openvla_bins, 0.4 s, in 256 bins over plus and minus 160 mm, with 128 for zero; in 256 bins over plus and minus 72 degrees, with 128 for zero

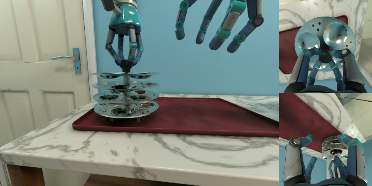R 123 -98 222, -21 85 47, -96 -28 7, 80, tips 0 -46 123, 47 0 123, 0 47 123, -46 0 123. L -36 -86 333, 0 98 20, -88 10 -47, 26, tips 0 20 122, 20 0 122, 0 -19 122, -20 0 122. Base. Head 22 11. Camera 141, 0 -98 -20

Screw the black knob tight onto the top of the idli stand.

128 128 128 128 128 128 162 128 128 128 128 128 128 128 128 128 128 128 128 128 124 127 128 116 126 71 128 157 147 164 128 156 128 92 156 92 128 157 128 128 128 128 128
